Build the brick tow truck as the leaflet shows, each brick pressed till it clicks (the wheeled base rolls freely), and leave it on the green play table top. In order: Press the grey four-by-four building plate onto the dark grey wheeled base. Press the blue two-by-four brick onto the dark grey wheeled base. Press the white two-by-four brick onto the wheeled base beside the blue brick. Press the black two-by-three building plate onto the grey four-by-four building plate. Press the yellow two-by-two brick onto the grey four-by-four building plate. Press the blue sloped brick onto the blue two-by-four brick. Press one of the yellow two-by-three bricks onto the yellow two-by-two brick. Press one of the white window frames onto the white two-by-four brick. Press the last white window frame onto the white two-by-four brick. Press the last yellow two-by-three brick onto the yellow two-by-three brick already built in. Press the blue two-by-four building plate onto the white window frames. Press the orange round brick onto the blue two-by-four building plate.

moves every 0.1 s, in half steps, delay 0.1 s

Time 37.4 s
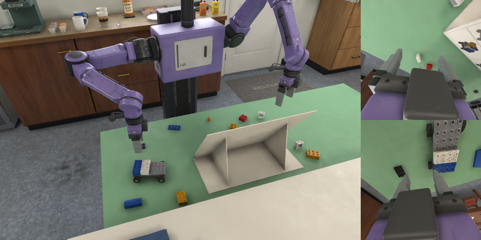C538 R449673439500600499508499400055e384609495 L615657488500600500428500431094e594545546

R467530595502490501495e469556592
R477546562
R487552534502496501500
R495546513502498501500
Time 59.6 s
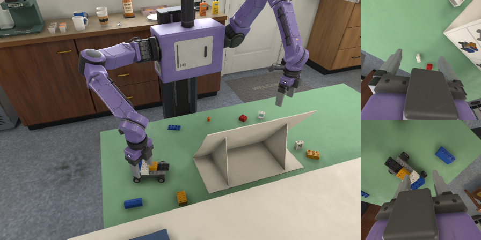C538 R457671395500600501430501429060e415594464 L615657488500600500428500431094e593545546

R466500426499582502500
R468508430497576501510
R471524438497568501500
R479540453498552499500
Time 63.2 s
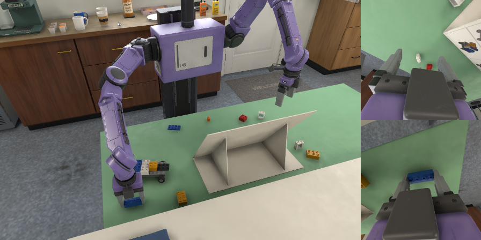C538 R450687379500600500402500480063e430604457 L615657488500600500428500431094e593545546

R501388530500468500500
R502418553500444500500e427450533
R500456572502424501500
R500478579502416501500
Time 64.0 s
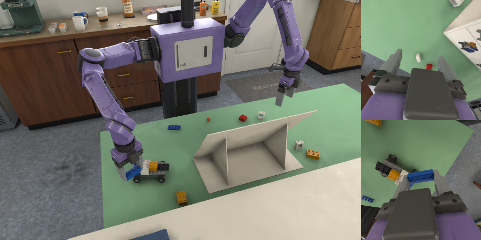C538 R451668399500600499444499417063e407593469 L615657488500600500428500431094e593545546

R501498572502422501500
R500500565501430498500
R501510556500440500500
R500522545502450501500
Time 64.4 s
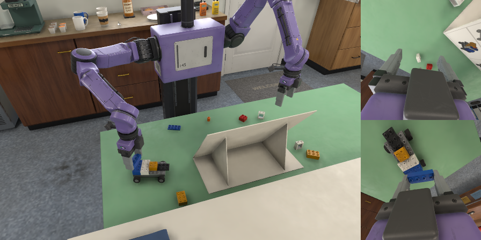C538 R451668410500600499478499402063e399596475 L615657488500600500428500431094e593545546

R501534530502466501500
R500542518
R501538507
R500530504500498500500
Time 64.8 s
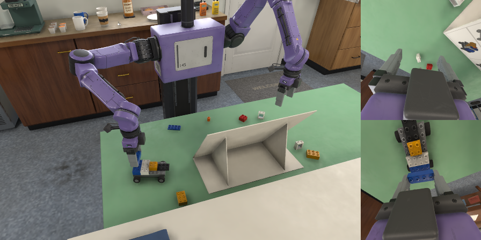C538 R451674415500600500497500400063e398598476 L615657488500600500428500431094e593545546

R500516500
hold
hold
hold
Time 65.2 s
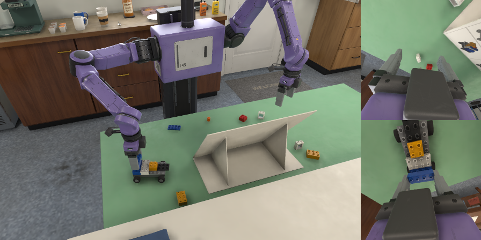C538 R451676415500600500498500400063e398599476 L615657488500600500428500431094e593545546

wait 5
R500504500
R500510500
R500514500
R500512500
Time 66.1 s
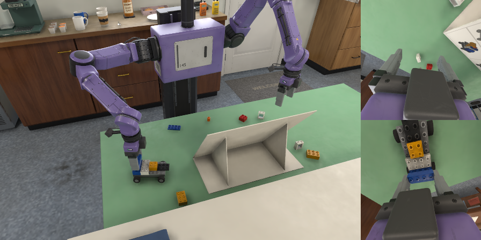C538 R451678415500600500498500400063e398599475 L615657488500600500428500431094e593545546

R500510500
R500510500
R500512500
R500514500
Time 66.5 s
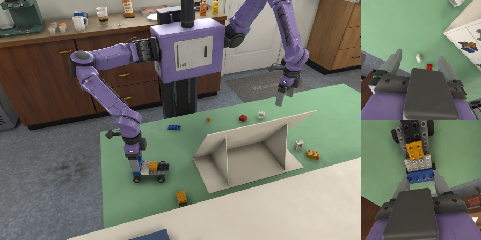C538 R451679415500600500498500400063e399599475 L615657488500600500428500431094e593545546

R500516500
R498520499
R497526501
R497530501502500501500
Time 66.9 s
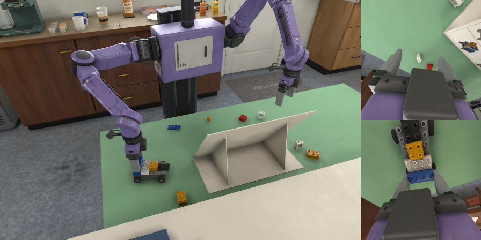C538 R451680415500600499498499400063e399599475 L615657489500600499428500431094e593545546

R497530501504500500500
R496524500505500498500
R496514500
R496506500502500501500
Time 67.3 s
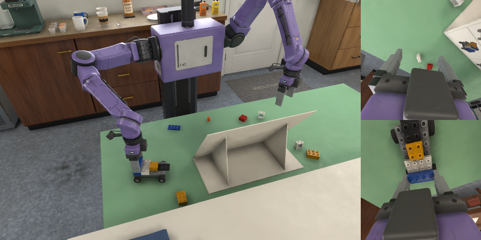C538 R451680415500600500498500400063e399599474 L615657489500600499428500431094e593545546

R496502500499500502500
hold
hold
R500502500
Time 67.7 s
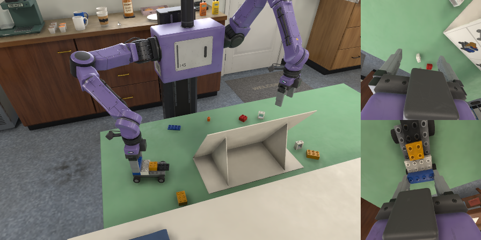C538 R451680415500600500498500400063e399599475 L615657488500600500428500431094e593545546

hold
hold
hold
R500502500499500502514
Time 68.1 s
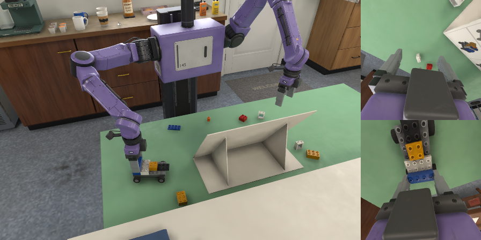C538 R451680415500600500498500400064e399599475 L615657488500600500428500431094e593545546

R500502500499500502510
R500502500
hold
R500486500
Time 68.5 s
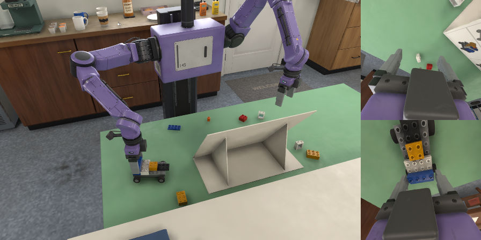C538 R451681415499600500498500400073e399599475 L615657488500600500428500431094e593545546

R500460500
R513438491500512500500e503486499
R537428476500532500500e525476481
R564440458500554500500
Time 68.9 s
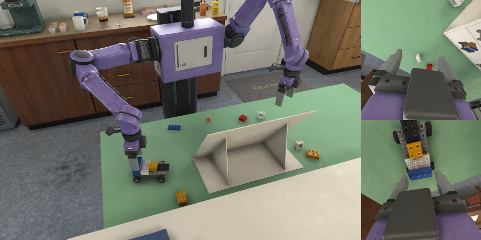C538 R454671413499600499487499401073e399597475 L615657488501600500428500431094e593545546

R584464446500572500500
R594484438500582500496
R597496437501586498500
R597498437498586499491e613488445
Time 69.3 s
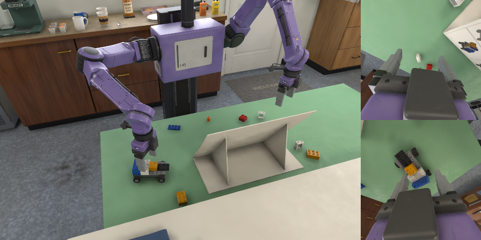C538 R470668402499600501444500417062e415591465 L615657488500600500428500431094e593545546

R598500435498586499500
R598500435498586499495
R598500435498586499500
R588514442498578499494
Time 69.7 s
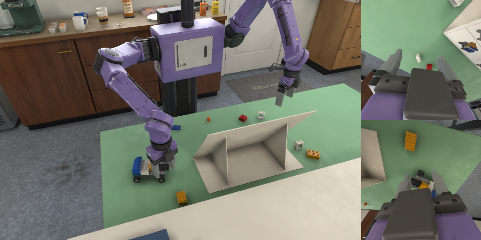C538 R486668391499600501411500455051e436591457 L615657488501600500428500431094e593545546

R574540452498564499500
R549564466498544499500
R525574481
R508568493
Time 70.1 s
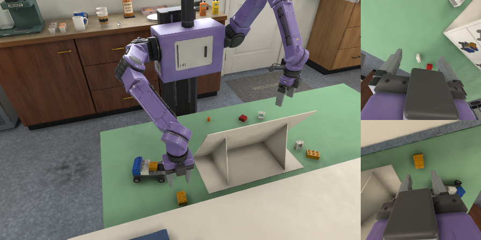C538 R494677386500600501402500478051e452599455 L615657488500600500428500431094e593545546

R501552498e503532499
R498532499498500499503
R498516499
R498506499498500499496
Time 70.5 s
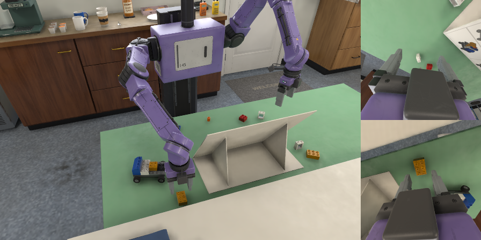C538 R494683386500600500402500479054e453603454 L615657488500600500428500431094e593545546

hold
hold
R500500500500500500506
hold
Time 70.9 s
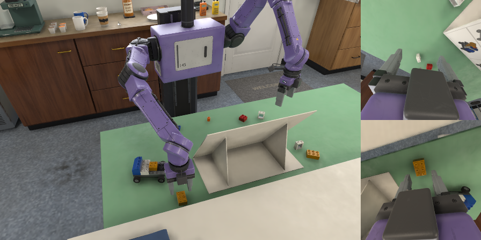C538 R494683386500600500402500479054e452603454 L615657488500600500428500431094e593545546

hold
hold
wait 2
R501516498
R504534497
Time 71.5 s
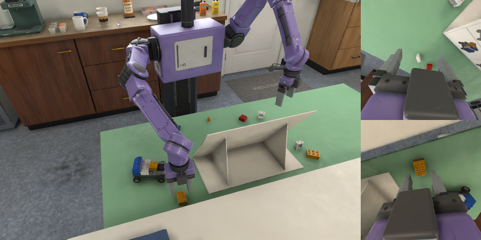C538 R494684385500600500402500479050e453603454 L615657488500600500428500431094e593545546

R503544499
R501542498
R500534500
R500528500
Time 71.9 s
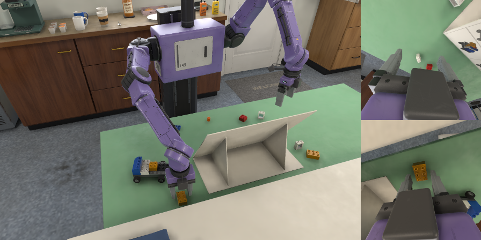C538 R494691385500600500402500479050e455608454 L615657488500600500428500431094e593545546

hold
R500508500
hold
R500500500500500500469
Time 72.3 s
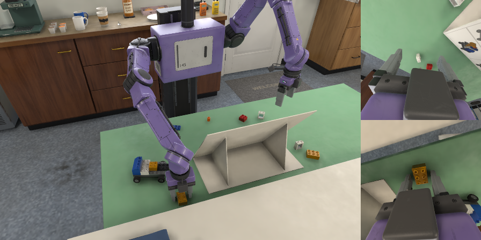C538 R494693385500600500402500479050e456609454 L615657488500600500428500431094e593545546

R500500500
hold
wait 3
R500472500
R500440500
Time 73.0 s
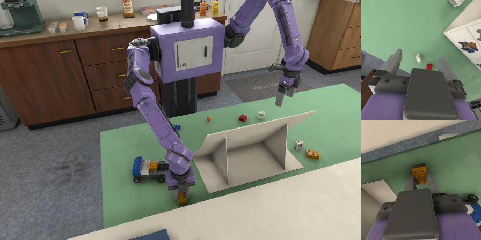C538 R494692385500600500402500479031e456609454 L615657488500600500428500431094e593545546

R498396499
R495372504500496500500e465428502
R481376520500474500500
R465402538502450501500
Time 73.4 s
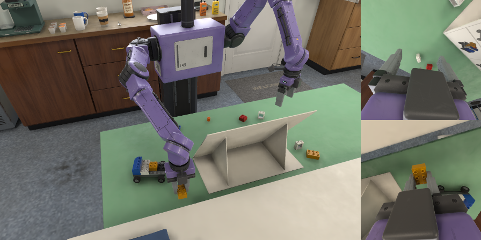C538 R494673386500600499403500475031e450597455 L615657488500600500428500431094e593545546

R448440554502430501500
R439470563502418501500
R434490568502412501500e390484527
R433496569502410501500e393498529
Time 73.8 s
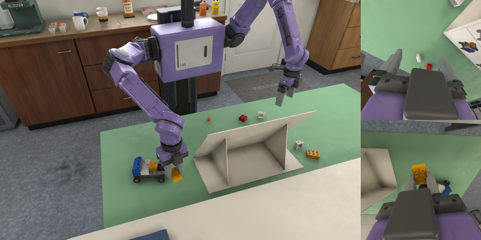C538 R486666394500600499419500441031e432589458 L615657488500600500428500431094e594545546

R436498568502412501500e398508533
R438498565502414501500
R442498560502420501500
R448502554502428501500
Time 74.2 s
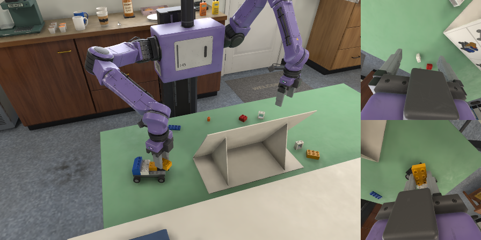C538 R474666407500600500463500407031e416591464 L615657488500600500428500431094e594545546

R456510547502438501500
R462522539502448501500
R475536528500466500500
R486544515500480500500
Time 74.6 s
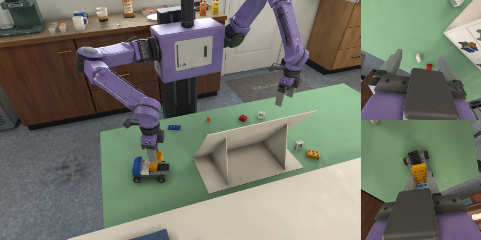C538 R468668413500600500492500400031e407593469 L615657488500600500428500431094e594545546

R495540506
R497530501
R500516500
R499508502
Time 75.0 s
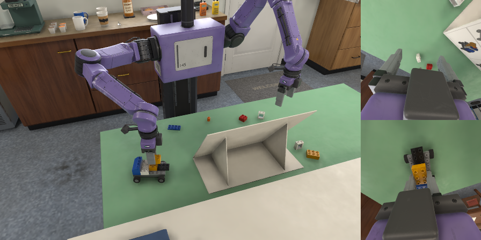C538 R467674414500600500498500400031e407595469 L615657488500600500428500431094e593545546

hold
hold
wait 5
R500504500
R500508500
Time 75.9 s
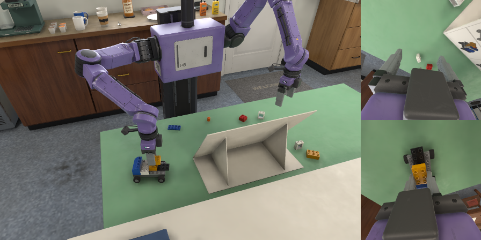C538 R466675415500600500498500400031e407595469 L615657488500600500428500431094e593545546

R500512500e498512499
R500512500
R500510500
R500510500
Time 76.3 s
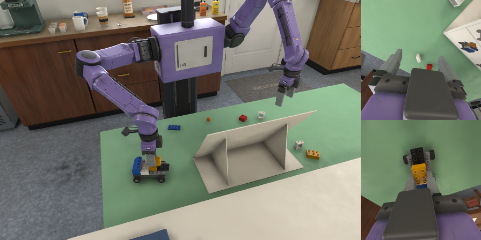C538 R466677415500600500498500400031e407597468 L615657488500600500428500431094e593545546

R500512500
R500516500
R500520500501500498500
R500524500503500499500
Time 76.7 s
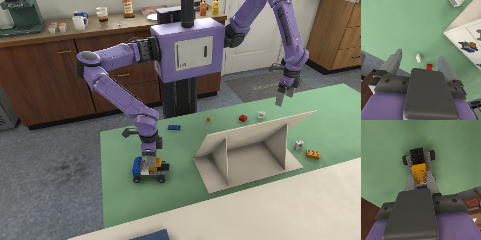C538 R467678415500600499498500400031e407597468 L615657489500600500428500431094e593545546

R497524501
R497518501
R496512500
R496504500500500500500
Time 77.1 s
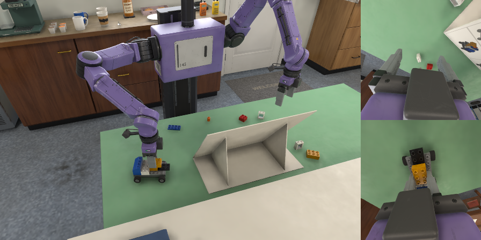C538 R467678415501600500498500400031e408597468 L615657489500600499428500431094e593545546

R496502500
hold
hold
R500502500
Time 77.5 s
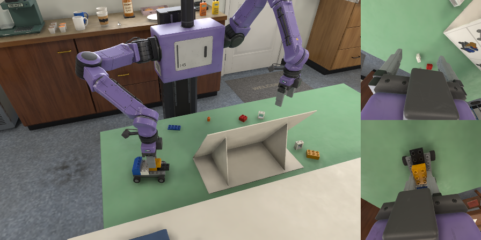C538 R466678415500600500498500400031e407597468 L615657488500600500428500431094e593545546

hold
hold
hold
Le516504508
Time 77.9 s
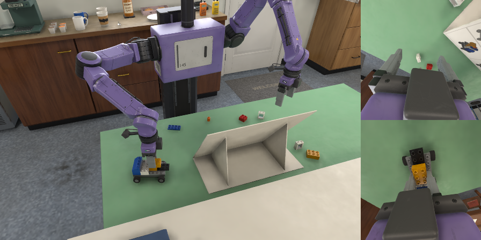C538 R466678415500600500498500400031e407597468 L615657488500600500428500431094e593545546

Le543512526
Le570524543
Le585536550
Le590548552
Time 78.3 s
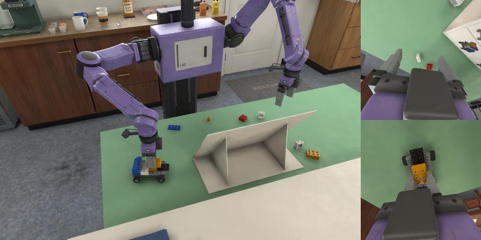C538 R466678415500600500498500400031e407597468 L615657488500600500428500431094e603548552

Le590558552
Le588570552
Le586580548
Le580590545
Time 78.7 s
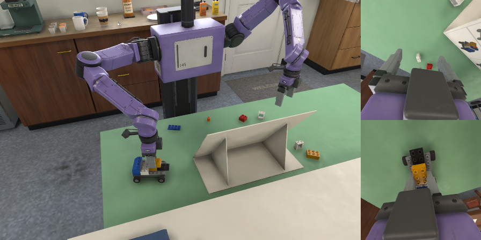C538 R466678415500600500498500400031e407597468 L615657488500600500428500431094e618559561

Le574596540
L500500500e565600535
Le555600528
Le545596523
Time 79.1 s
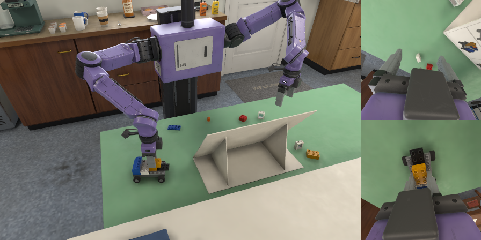C538 R466678415500600500498500400031e407597468 L615657488500600500428500431094e630576567

Le535590515
Le527580514
Le521574508
hold
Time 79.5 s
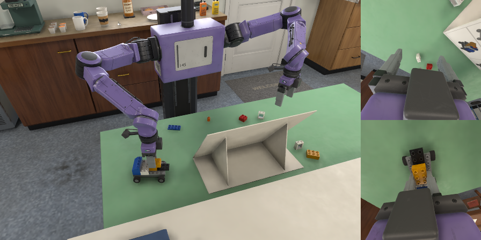C538 R466678415500600500498500400031e407597468 L615657488500600500428500431094e635590569

hold
hold
hold
hold
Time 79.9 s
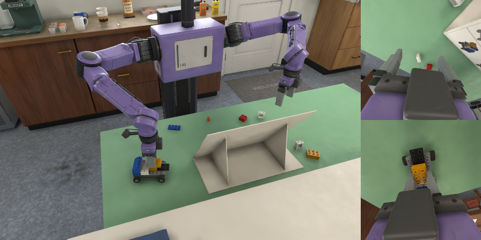C538 R466678415500600500498500400031e407597468 L615657489501600500428500431094e636593569

hold
L501500498
hold
hold
R500502500500500500515 L486514513500490500500
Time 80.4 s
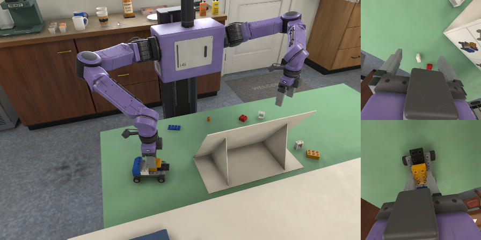C538 R466678415500600500498500400031e407597468 L615657488500600500428500431094e636593569

R500498500500500500510 L470530528500478500493
R500480500 L450552546500462500500
R500456500 L437566558500450500474
R500424500 L432572562499448502500
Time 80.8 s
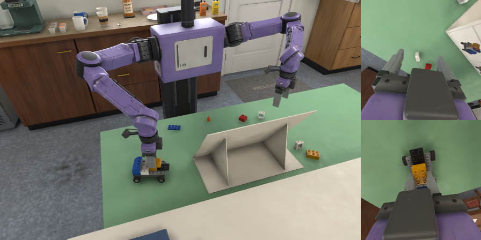C538 R466677415500600500498500400031e407596469 L610663493501600500439500421073e636595573

R500406500 L438570560499452502473
R502412501e492478512 L452564545499464502500
R500432500 L468558533502476501500
R500460500 L482546518502486501500
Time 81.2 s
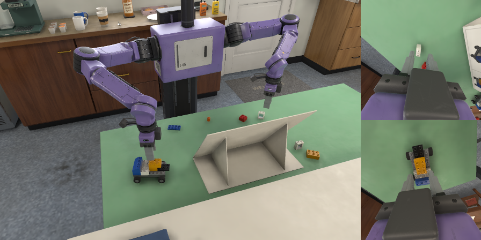C538 R467662415501600500498500400041e405592471 L600676503500600500463500407034e636599575

L491534509
L496520503
hold
hold
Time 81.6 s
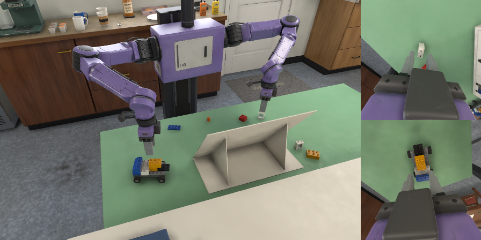C538 R466659415501600500498500400041e405592471 L599680504500600500465500406034e636599574

hold
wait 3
L500512500
L499526502498502499500e502510496
L499534502e500514491
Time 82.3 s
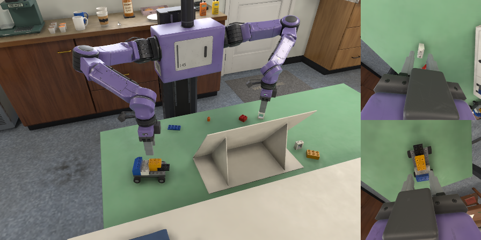C538 R466659415500600500498500400041e405592471 L599682504500600500465500406034e637600574

L499532502e500512491
L500526500
L500522500
hold
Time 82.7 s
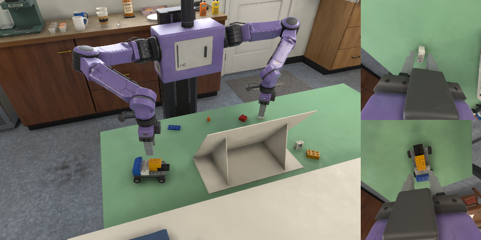C538 R467659415500600500498500400041e405592471 L598687504500600500464500407034e637601572

L500508500
hold
L500500500500500500472
hold
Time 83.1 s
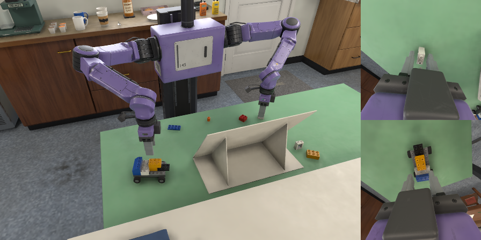C538 R466659415500600500498500400041e405592471 L599688504500600500464500407023e637601572

hold
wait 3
L500480500
L500456500
L500424500
